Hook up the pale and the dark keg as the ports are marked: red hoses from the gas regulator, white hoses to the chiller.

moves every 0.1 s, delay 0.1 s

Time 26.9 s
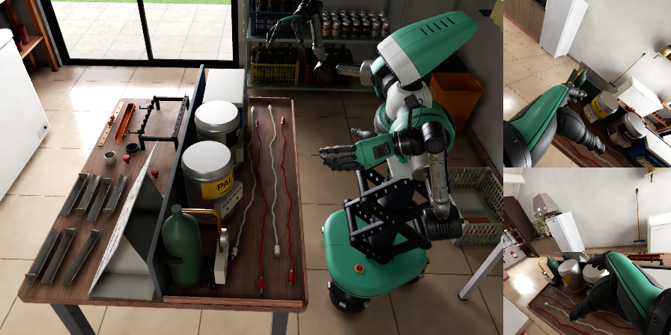C543 R531659584496552414402483494096t515488623i521606624m504606625r487607622l472604602e586716647 L557660445447541574578489562096t515512623i521394624m504394625r487393622l472396602e634718425

hold
R501497500e503496504 L501497500
R502491500e508486510 L502491500e496494501
R503483500e513476514 L503484500500500501500e494488501
R503477500500500501500e514470513 L503478500e496482501
R502473500e512467510 L502474500e497476500
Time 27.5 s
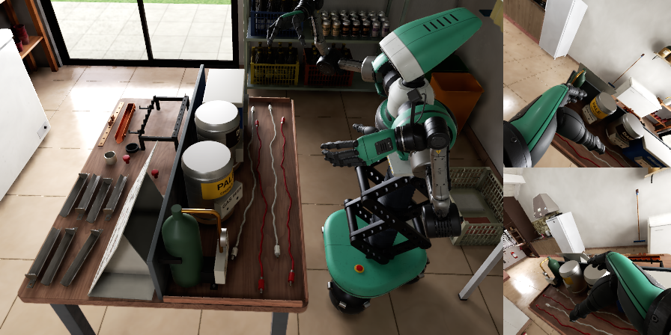C543 R532654584496552414402483494096t515488623i521606624m504606625r487607622l472604602e589711651 L557656445447541574578489562096t515512623i521394624m504394625r487393622l472396602e633715425

R501474500e510468507 L501474500e498475500
R499478500e509473504 L499477501e499477500
R499480500e509475503 L499479500e500479501
R499479500e509473503 L499478500e501478501
R500478500e509473503 L500479500e501479501
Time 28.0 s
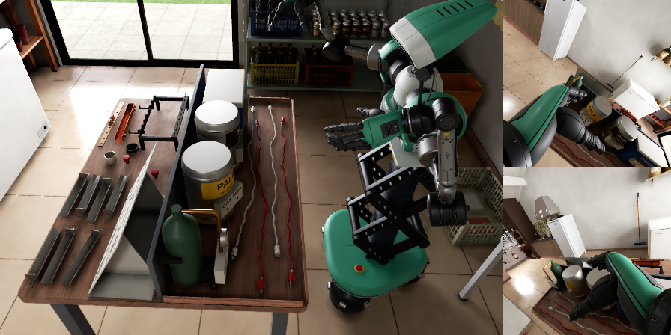C543 R532641584496552414402482494096t515488623i521606624m504606625r487607622l472604602e594695654 L558643445446540574578489562096t515512623i521394624m504394625r487393622l472396602e632703425

R500478501e508473503 L500478500e500478501
R499479500e507474503 L500478500e499478501
R499481500e506476502 L499480500e499480501
R499482500e506477502 L499481501e499481501
R499481500e506476502 L499481501e498481502
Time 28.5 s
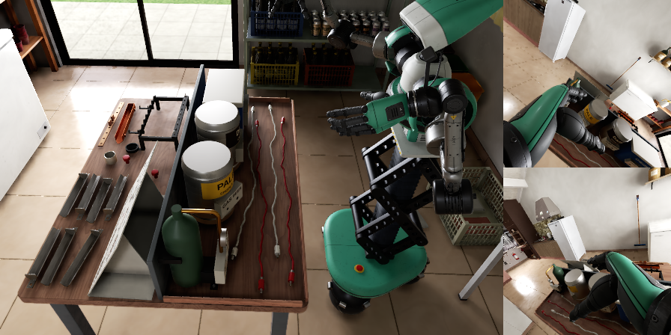C543 R532630584496552415402482494096t515488623i521606624m504606625r487607622l472604602e598681655 L557632445447541574578489562096t515512623i521394624m504394625r487393622l472396602e632691425

R499482500e507476503 L499482500e496483503
R499488500500500499500e507480504 L499487500e494488504
Re505489504 Le494495504
hold
R499500500
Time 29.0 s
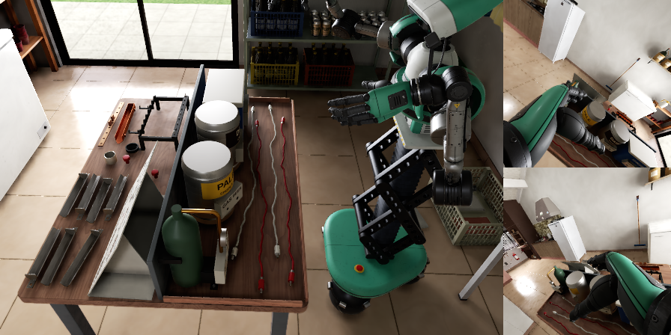C543 R531624584496552414402483494096t515488623i521606624m504606625r487607622l472604602e601670656 L557625446447541574578489562096t515512623i521394624m504394625r487393622l472396602e630684427

hold
L500498500
hold
B500503499
B501509498
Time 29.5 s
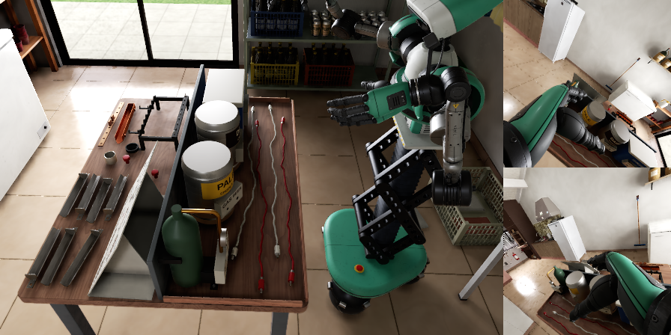C543 R531624584496552414402483494096t515488623i521606624m504606625r487607622l472604602e601671656 L557625446446541574578489562096t515512623i521394624m504394625r487393622l472396602e630684427

B502517495
B503524493
B504531491
B506538490
B506544488
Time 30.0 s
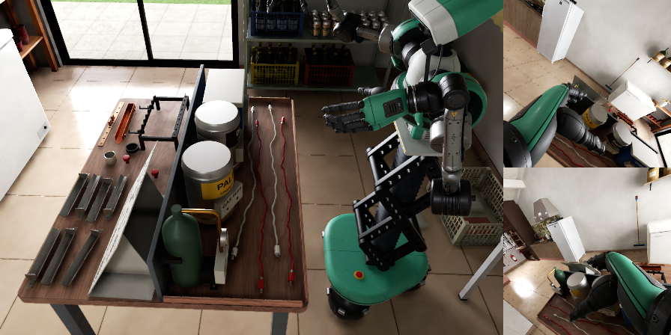C543 R530624576494552414402483496096t515488623i521606624m504606625r487607622l472604602e601670648 L552625437448541575579489560096t515512623i521394624m504394625r487393622l472396602e626684418

B507549486
B507553484
B508557483
B508560483
B509561483
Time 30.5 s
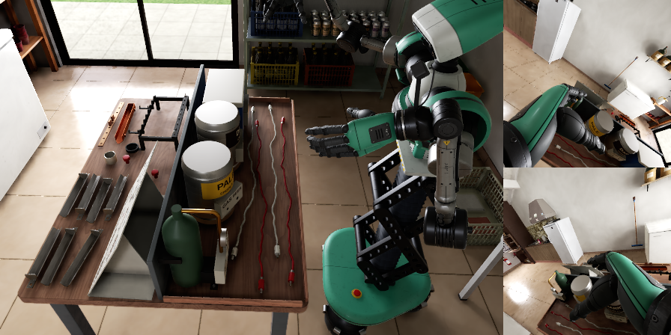C543 R526624556489552415401483502096t515488623i521606624m504606625r487607622l472604602e601670625 L541625416452541578582489556096t515512623i521394624m504394625r487393622l472396602e614684394

B509562483
B509561483
B509560483
B508558483
B507555484
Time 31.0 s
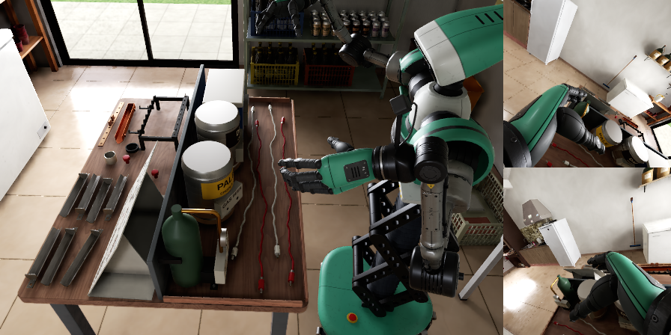C543 R519624532484552416402483508096t515488623i521606624m504606625r487607622l472604602e599670596 L525625391457541581586489551096t515512623i521394624m504394625r487393622l472396602e597684365

B507551485
B507546487
B506540489
B504534491
B503527492
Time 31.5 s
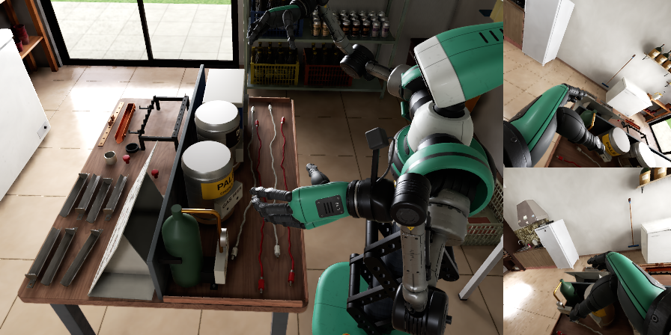C543 R513624513480552417402483513096t515488623i521606624m504606625r487607622l472604602e596670574 L512626373461540583588489546096t515512623i521394624m504394625r487393622l472396602e582684343

B502520494
B502512496
hold
hold
hold
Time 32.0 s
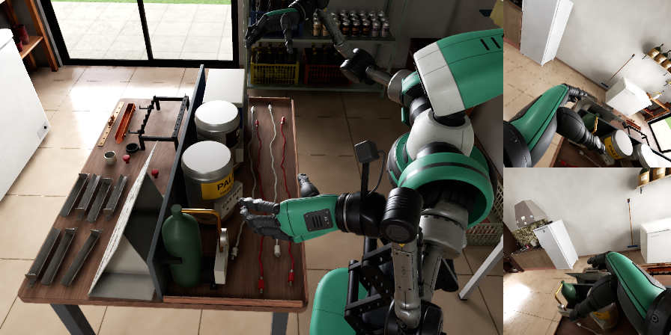C543 R511624508479552417402483514096t515488623i521606624m504606625r487607622l472604602e595670566 L508626367463540584589489545096t515512623i521394624m504394625r487393622l472396602e576684335

hold
hold
hold
hold
hold
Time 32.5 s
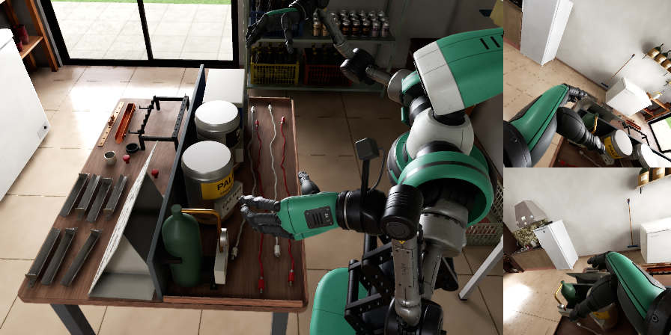C543 R512624509479552417402483514096t515488623i521606624m504606625r487607622l472604602e595670566 L509625368463541583589489545096t515512623i521394624m504394625r487393622l472396602e577684335

hold
hold
hold
Rm500498500
Ri498500500m500481499r500489501l500498501
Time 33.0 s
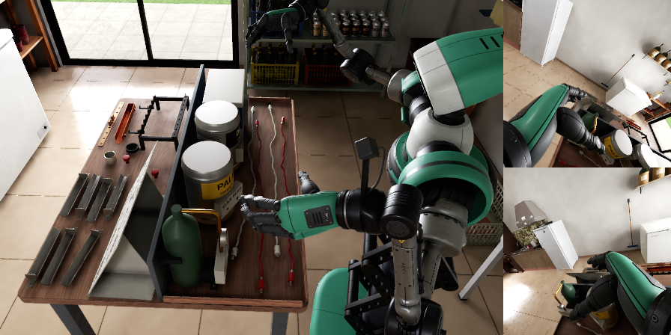C543 R512624509479552417402483514096t515488623i521606624m504606625r487607622l472604602e595670566 L509625368463541583589489545096t515512623i521394624m504394625r487393622l472396602e577684335

Ri496500500m500456485r500458494l502476507
Ri495500500m502444462r502436467l506446496
Ri496500500m502457456r503447447l507438468
Rm502480467r502475452l504460454
Rl502487464
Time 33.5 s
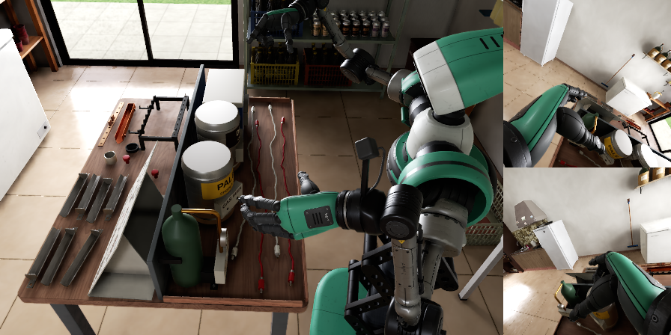C543 R512624509479552417402483514072t515488623i516605624m506546586r490540582l478542588e595670566 L509625368463541583589489545096t515512623i521394624m504394625r487393622l472396602e577684335

Rm500498493
Rm500500495r500500498
Rl501500498
R500499497497500499500r500500499
R500498492493499498500l500500498
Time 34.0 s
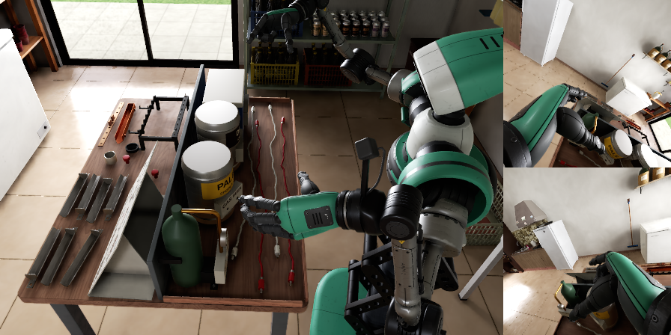C543 R512624509479551417402483514072t515488623i515605624m506543574r490540567l479539563e595670566 L509625368463541583589489545096t515512623i521394624m504394625r487393622l472396602e577684335

R501497487489498496500l500500498e499503499
R501496483485497493500e498504498
R501495480480496491500l500500498e497506497
R501493476476495489500e498509497
R502492475472494485500e498509497
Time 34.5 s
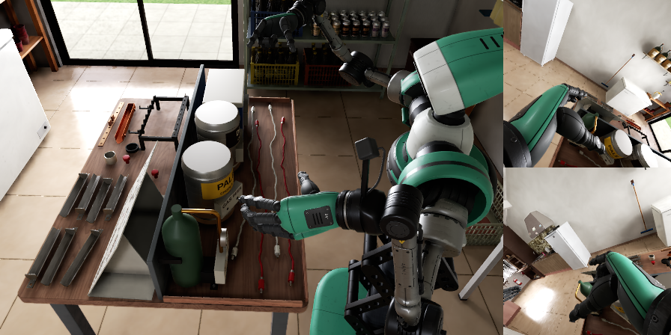C543 R512621500488529405401497512072t515488623i515605624m506543574r490540566l478539560e594673565 L509625368463541583589489545096t515512623i521394624m504394625r487393622l472396602e577684335

R502490475468493482500e497510496
R502488476464491478500e497513495
R501488478461490474500e497514494
R499488482458489469500e497515493
R496490487456487465500e498517493
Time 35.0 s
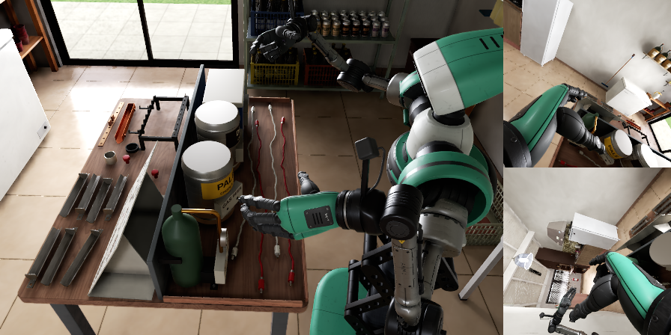C543 R513613488501467406407534487072t515488623i515605624m506543574r490540566l478539560e592678563 L509625368463541583589489545096t515512623i521394624m504394625r487393622l472396602e577684335

R492493492454485461500e498518492
R487498497452483458500e499519492
R483505500451481455500
R478514503450480452500
R474523503449478450500
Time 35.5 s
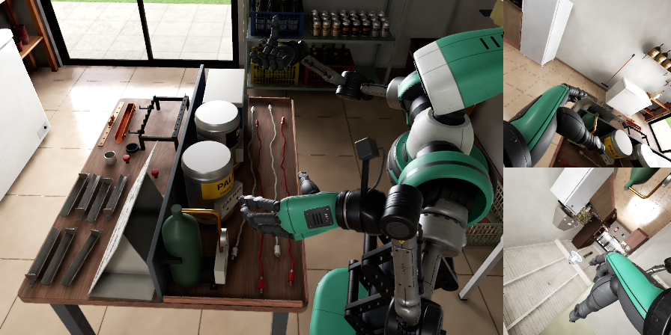C543 R505610488472412462455547424072t515488623i515605624m506543574r490540566l478539559e591687558 L509625368463541583589489545096t515512623i521394624m504394625r487393622l472396602e577684335

R472534502448478449500
R472545499448478448500
R474554495447479448500
R478562491447480448500e503521488
R484568485448482449500e504518490
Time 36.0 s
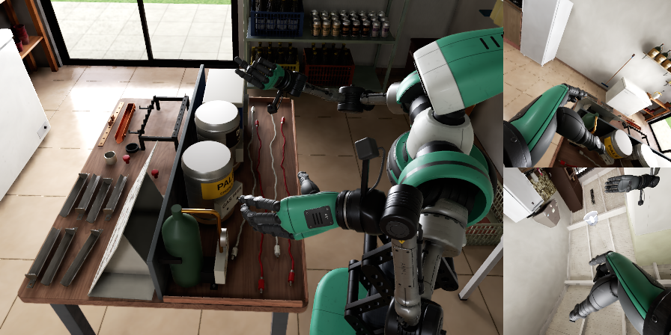C543 R489634489409460511502468405072t515488623i515605624m506543574r490540566l478539559e591698553 L509625368463541583589489545096t515512623i521394624m504394625r487393622l472396602e577684335

R492571481449485449500e505517490
R499572477450488450500e505517489
R506571474453492452500e506516489
R513568472456495453500e506515489
R519564472460497455500e506514490
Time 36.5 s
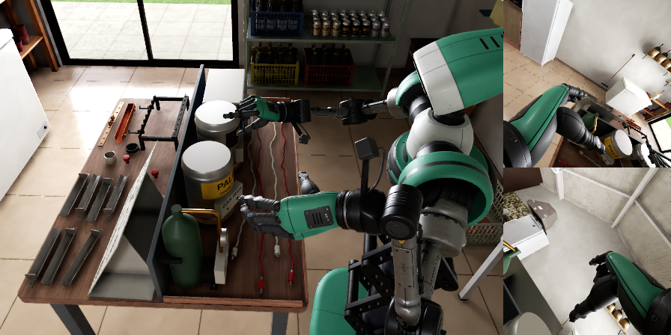C543 R487676477412546486461415465072t515488623i515605624m506543574r490540566l478539559e594708547 L509625368463541583589489545096t515512623i521394624m504394625r487393622l472396602e577684335

R523559471464499457500e505513491
R526553473469502460500e505511491
R528546475473503463500e505509492
R528540478477504467500e505508493
R527534481482504471500e504508494
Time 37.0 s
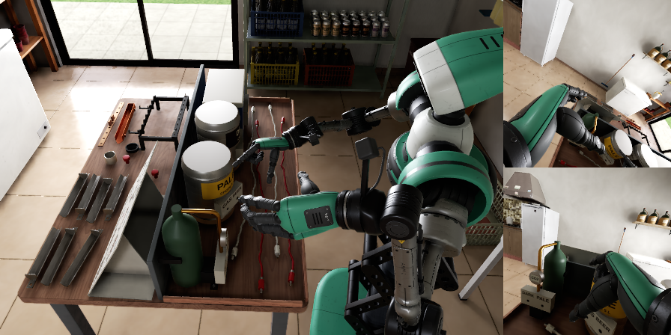C543 R502705461457573448411455511072t515488623i515605624m506543574r490540566l478539559e597714542 L509625368463541583589489545096t515512623i521394624m504394625r487393622l472396602e577684335

R525527483486503475500e503506494
R521521486489503479500e502505495
R517516490492503483500e502503496
R513512493494502488500e502503497
R507506496497501493500e501501499
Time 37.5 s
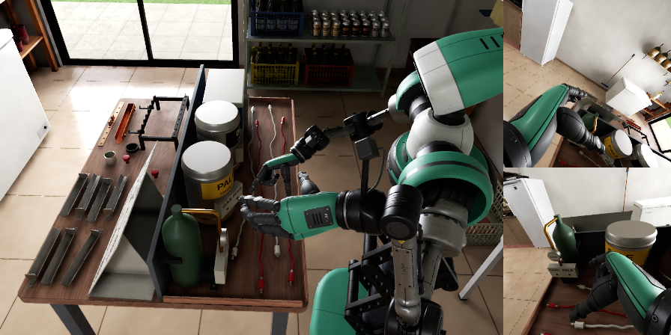C543 R514718453480571433403496524072t515488623i515605624m506543574r490540566l478539559e599718539 L509625368463541583589489545096t515512623i521394624m504394625r487393622l472396602e577684335

R503503499
hold
R500500501500500500500
hold
Rt500502501i500493502
R498504500t500507501i500487501
R495509500t500512501i500484501
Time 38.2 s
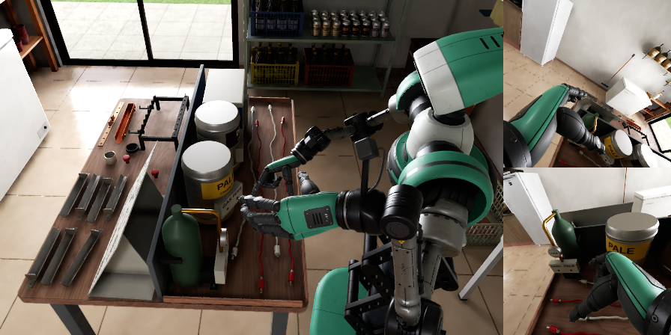C543 R515719452483571431403500524071t515488623i515604624m506543574r490540566l478539559e600718538 L509625368463541583589489545096t515512623i521394624m504394625r487393622l472396602e577684335

R491517500t500514501i500488500
R487524500i500489500
R482533501i500487500
R479538501t500503498i500488500
R479541501t500507499i500489500
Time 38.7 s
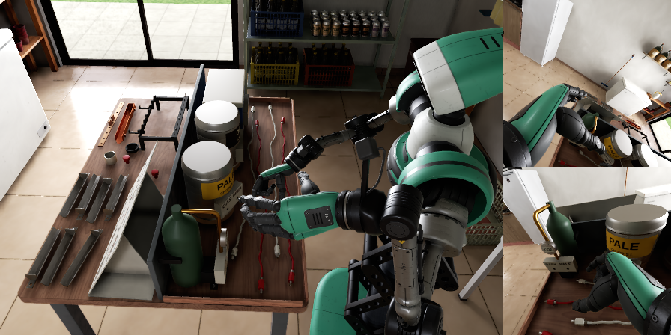C543 R510729452483571431403500524044t515504625i515582625m506543574r490540566l478539559e601720537 L509625368463541583589489545096t515512623i521394624m504394625r487393622l472396602e577684335

R479541500t500511500i500495500e497503491
R481537500t500511500i500496500e496502491
R484531501t500511500e496502491
R489522501t500501500i500497500e497501493
R493513500t501510498i501486497m500500499r500500498l501500499e498501495
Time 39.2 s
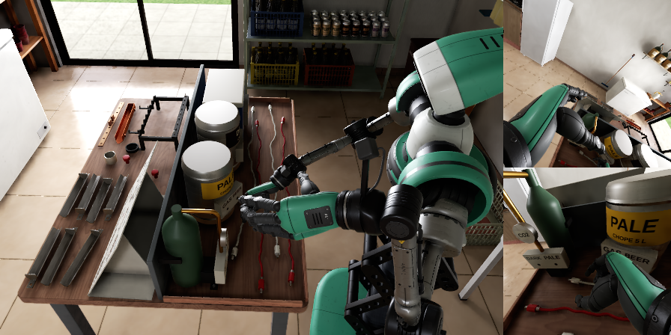C543 R500749453483571431403500524026t515516624i516572625m506543574r490540566l478539559e599721532 L508625368463541583589489545096t515512623i521394624m504394625r487393622l472396602e577684335

R496506500t500502500i499500500m500500501r501500500l501500500e499500497
R498503500i499502500m500500501e500500499
Rt499500501i499507501r500500501
hold
R500500500
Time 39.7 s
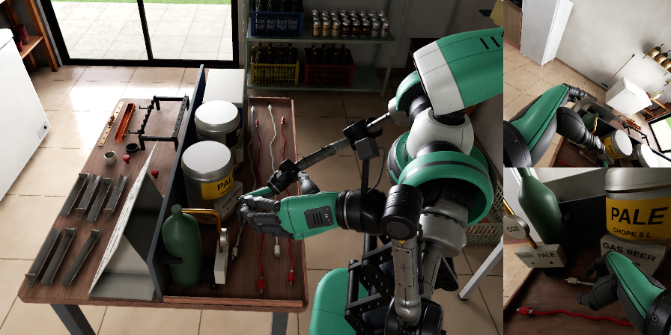C543 R498753453483571431403500524021t515521624i515570625m506543575r491540566l479539559e598721531 L509625368463541583589489545096t515512623i521394624m504394625r487393622l472396602e577684335

Ri500501500
hold
R498502498
R495506495
R490511491
R486515488
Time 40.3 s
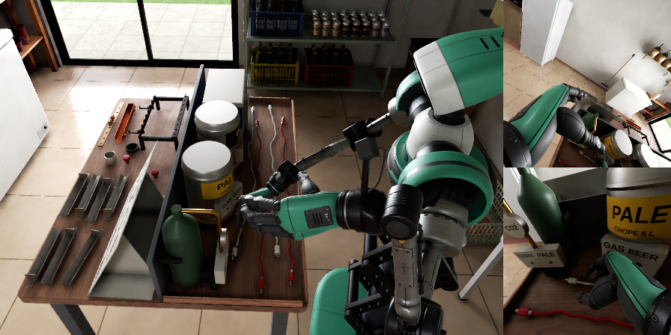C543 R497755452483571431403500524021t515522625i515572625m506543575r490540566l479539559e598721529 L509625368463541583589489545096t515512623i521394624m504394625r487393622l472396602e577684335

R485517485
R485517486500499500500
R488513489
R492508493
R496505496
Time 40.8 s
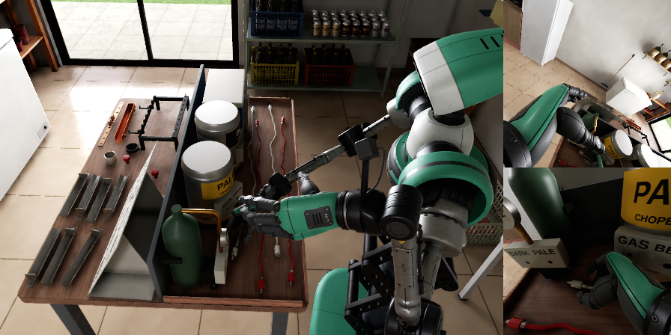C543 R489763445484571431403500523021t515522625i515572625m506543575r490540566l479539559e591720520 L508625368463541583589489545096t515512623i521394624m504394625r487393622l472396602e577684335

hold
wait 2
R500500500
Rt500503500i500499500
R498504495500500501500t500505500i500496500
R497509490
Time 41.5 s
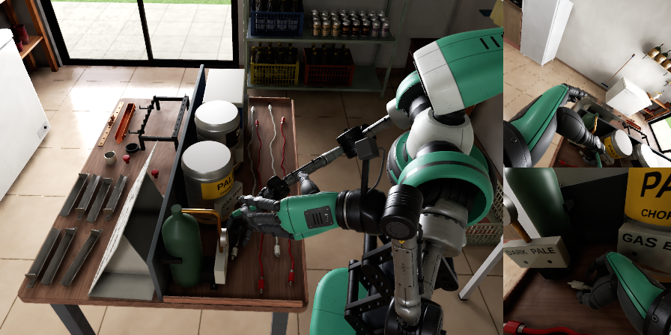C543 R488764444484571431403500523020t515522625i515571625m506543575r490540566l479539559e590720518 L509625368463541583589489545096t515512623i521394624m504394625r487393622l472396602e577684335

R498513489i500496500
R498513492t500506499i500495499m500500499r500500499
R499509497t500501500i500499500m500501500r500501500
Rt500499500
hold
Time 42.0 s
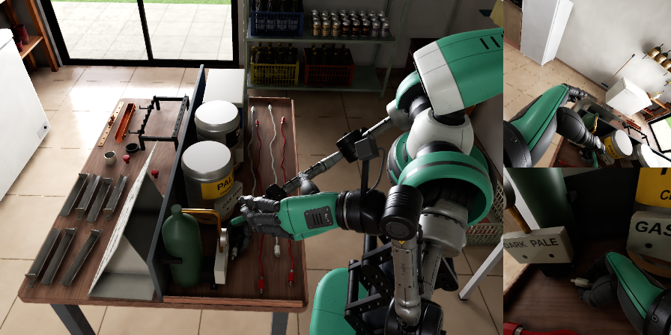C543 R487770440484571431403499523010t515529624i516566625m506543574r490540566l479539559e589720512 L508625368463541583589489545096t515512623i521394624m504394625r487393622l472396602e577684335

Ri499500500
R500500500
hold
R499501499
R499502499
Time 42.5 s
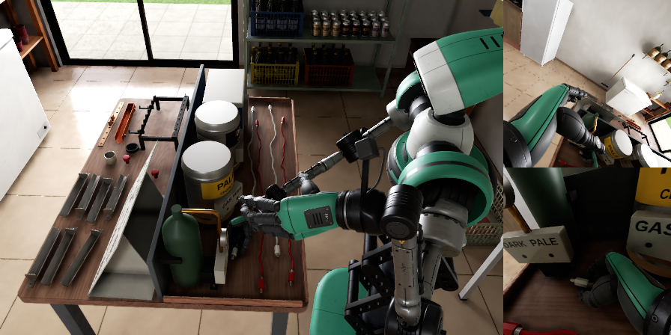C543 R487770440483571431403499523014t515526624i515567625m506544574r490541566l479539559e589720512 L509625368463541583589489545096t515512623i521394624m504394625r487393622l472396602e577684335

hold
R500501500
Rt499500500
hold
Rl500501501
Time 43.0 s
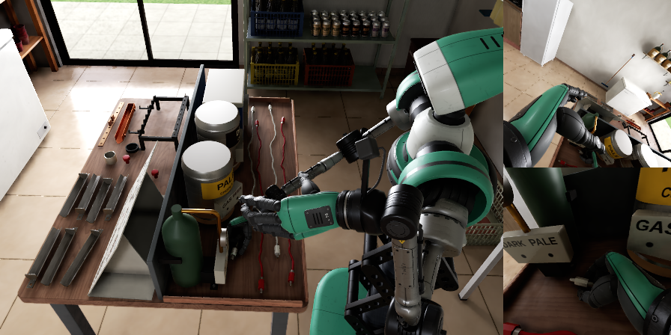C543 R487770440483571431403499523014t516526624i515567625m506544574r490541566l479539559e589719512 L509625368463541583589489545096t515512623i521394624m504394625r487393622l472396602e577684335

Rt499504500i500497500
Rt499505500i500496500r500499500l500500501
Rt499505500i500496500l500499500
Rt499505500i500495500
Rt499505500i500495500
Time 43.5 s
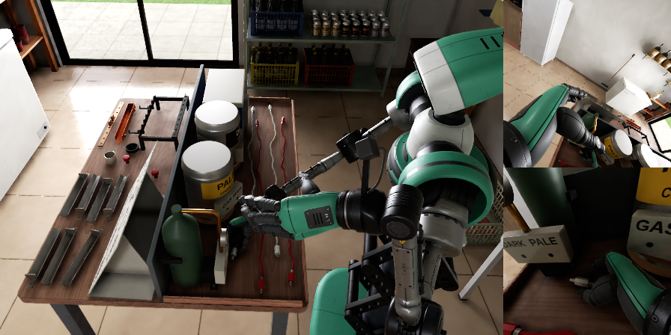C543 R487770440483571431403499523009t516530625i515564625m506544574r490540566l479539560e589719512 L509625368463541583589489545096t515512623i521394624m504394625r487393622l472396602e577684335

Rt499505500i500499500m500499500
Rt500510497i502491497m500499499l500501499
Rt501523491i504477491m500500497r500500498l500501498
Rt503534484i506466484m500500497r500500497l501500497
Rt503531486i506469486m500500497l501500497
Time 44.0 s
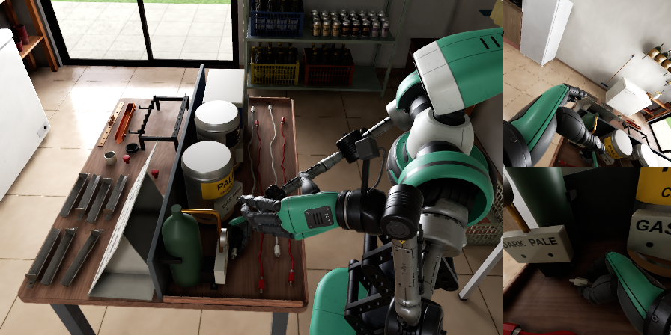C543 R487770440483571431403499523004t516534625i516562625m506544574r490540566l479539559e589719512 L509625368463541583589489545096t515512623i521394624m504394625r487393622l472396602e577684335

R500501500t501522491i504477491m500500497r500500497
Rt501523491m500500497r500500497l501500497
Rt501521492i504479492m500500497
Rt501525490i504476490m500500497r500500497l500500498
Rt502528488i505472488m500500497r500500497l500500498
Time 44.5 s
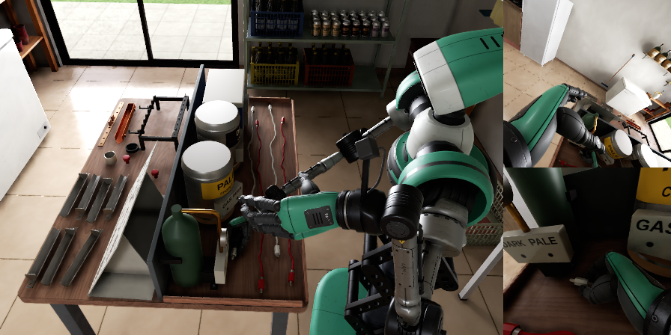C543 R487771440483571431403499523004t516534624i515561625m506544569r490539561l480539555e589719512 L509625368463541583589489545096t515512623i521394624m504394625r487393622l472396602e577684335

Rt502531486i502469485m500500497l500500498
R500499499t503534483i497468483m500500497r500501498l500501498
R500496500t503535483i503466482m500500497
R500490500t502530487i504470486r499501499l500501499
R500483500t501523491i503478491m500501498r499501498l500501499
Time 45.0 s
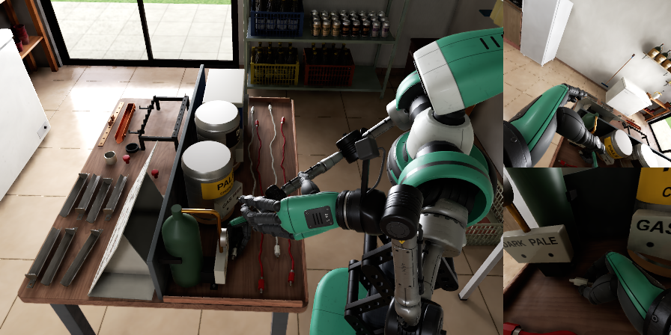C543 R487770440484571431403499523003t516534624i516561625m506544564r491540558l479540552e589719512 L509625368463541583589489545096t515512623i521394624m504394625r487393622l472396602e577684335

R500481500t501517494i503483494e498497509
R500483500r500501499l500501499e497497508
R500488500r500502499
Rt501518494
hold
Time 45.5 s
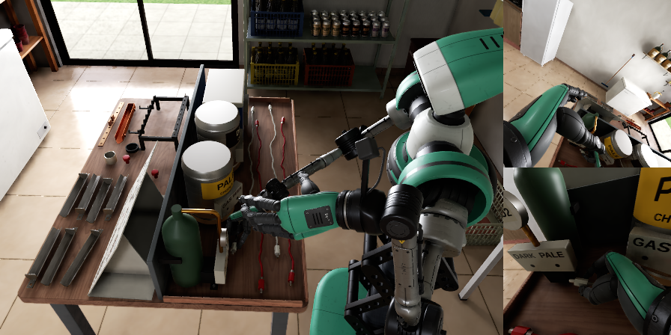C543 R486762440483571431403499523005t516534624i517561626m506545562r490541556l478542551e588719515 L509625368463541583589489545096t515512623i521394624m504394625r487393622l472396602e577684335

hold
Lt501500500i500499500
Lt524485503i501491496m500495499r500499500
Lt552455494i502480490m500483497r499490497l499497498
Lt559426475i505465475m500470490r498479491l496495496
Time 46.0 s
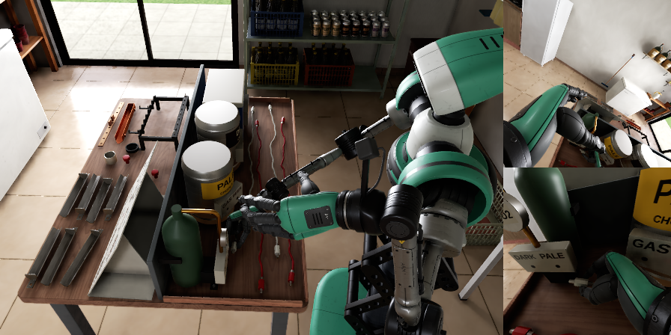C543 R486762440483571431403499523005t515533624i517561626m506545562r490542556l478542551e588719515 L509625368463541583589489545096t520510624i521394624m504393625r487393622l472396602e577684335

Lt531410456i505468474m500462481r496475486l491488490
Lt496424457i504481482m500475486r496474481l489482483
Lt481454472m501486489
Lt482480488i501496495m501493493r499489490l495491490
Lt489493497r499495495
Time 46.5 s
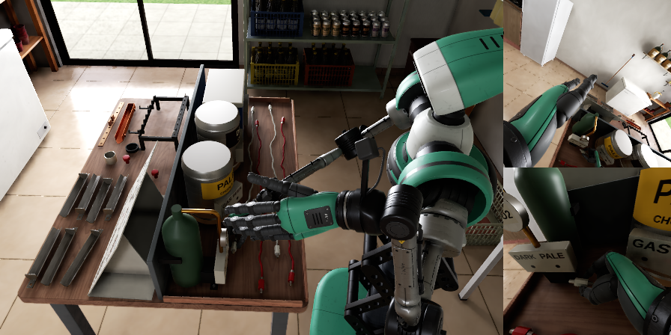C543 R486762440483571431403499523005t515533624i517561626m506545562r490542556l478542551e588719515 L509625368463541583589489545033t567404578i526360602m504352608r483360602l462381590e577684335

R501497501t503516495i501484495r500501500 L500501502t494496499l499498497
R501491504499501500500t503515495i501485495 L499503507499501501500
R502483507499503499500t503514496i501486496 L498507515497503501500i500497496
R503473512499505498500t502513496i502487496 L496512525494505502500t501500500
R504463516499506498500 L495516534493507503500t501500500
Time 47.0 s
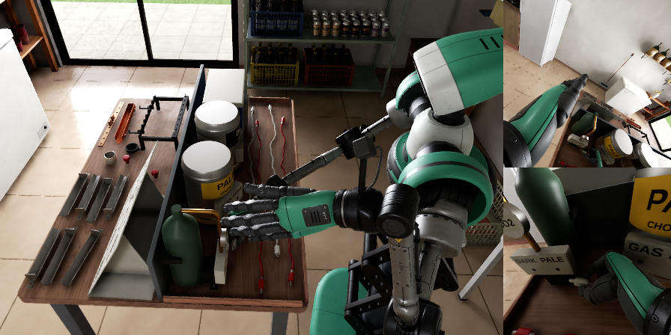C543 R487758442482570431403500525005t516533624i516561626m506545562r490543556l478542551e589719517 L508627371464542583589491544028t556396575i527360601m505347603r482355598l461380588e576685336

R505455521498508498500t501514496i502485495 L494521543491508504500
R507452525498510497500t501516495i502483494e505499518 L493523548491509505500
R510453529497511496500t501518494i502481493e505498519 L493524549490510505500t499499500
R512455533497512496500t502521493i503480492e507498519 L493524548490510505500
R515460537497513496500t502523492i503478491e509499519 L493525549490510505500
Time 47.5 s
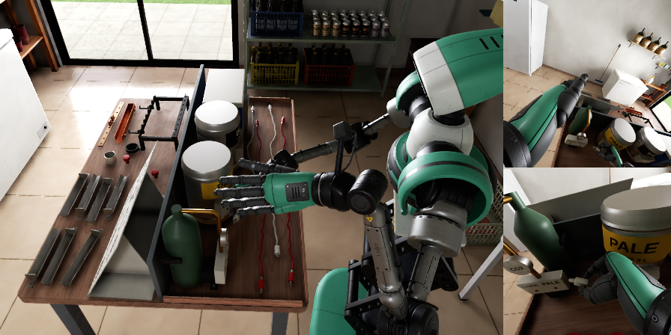C543 R490736453474569432408505540005t516533625i516561626m506545562r490543556l478542551e593720525 L505638393472552580595504531028t557397575i526359601m505347602r482355597l461380588e576690338

R516464541497514496500t502524491i504477490 L493525549490509505500t498499500
R518469544497514496500i504477491 L493524549490509504500t499500500
R519474546497515495500t502523491 L493523549490510504500
R519482549497516495500 L493524549491510505500
R518490551497516495500e518500521 L492524548491509505500t501500500
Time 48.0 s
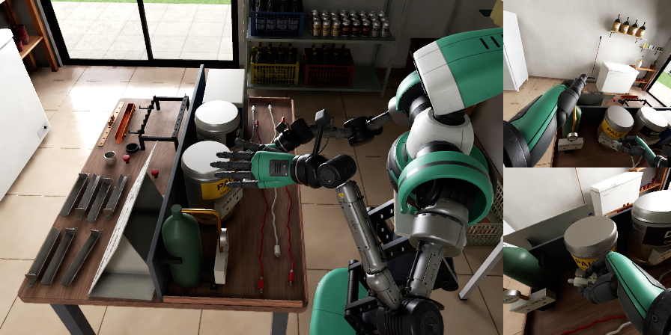C543 R499718474462567436422514561004t515534625i520561626m506545562r490543556l478542551e599720535 L502652419481565574598516512028t555396575i526359601m505347602r482355597l460379588e574683336

R515501553496517494500e521501521 L492524548491509505500
R511512553496518494500e523502517 L491523549490509505500
R506521552496518495500e524504513 L492523551490509505500
R504526550496518495500t505523491e523504510 L492522550490509506500t501500500
R504528549496518495500t505519494i498481493e521504508 L493523549490509506500
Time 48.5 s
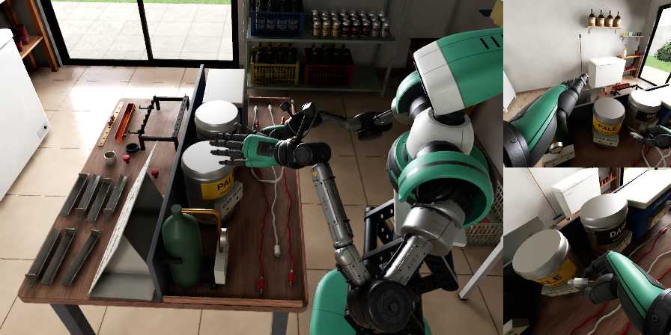C543 R506719501449567446447524581004t515534624i520561626m506545562r490543556l478542551e611721544 L499665444487576564597524491028t556396575i526359601m505347602r482355597l460379588e559684347

R505527549497518495500t505512496i497487495e519502507 L493523549490509505500
R505528549497517495500t504511497i498488496 L493524549491509505500t497499500
R504527548496517495500t502511497i501489497 L492524549491509505500
R504528548496518495500t499512497 L492524549490509505500
R504527549497518494500 L492523549490509505500t501500500
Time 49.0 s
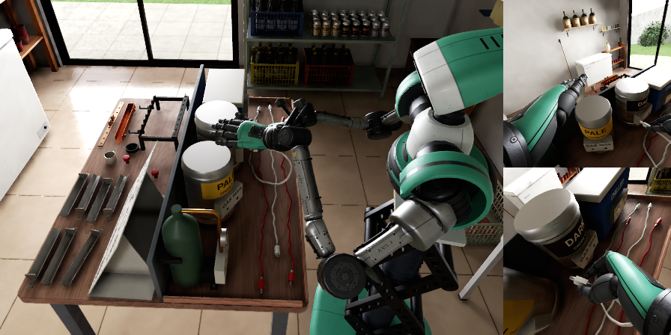C543 R509734528439568459477534591005t519533625i515561626m506545562r490543556l478542551e621723547 L496679470489585551591530470028t555396574i526359601m505347602r482355597l460379588e546690368

R504528549497518494500t498511496i502488496e505499503 L492524549491509505500
R503526547496517495500e502499503 L492524549491509505500
R503524542497516496500e501500501 L492524548490508505500t501500500
R501519534498513497500t499513496i502487496e497500499 L492524548490508506500
R496511521499508498500t499514496i502486496 L492525549491509505500
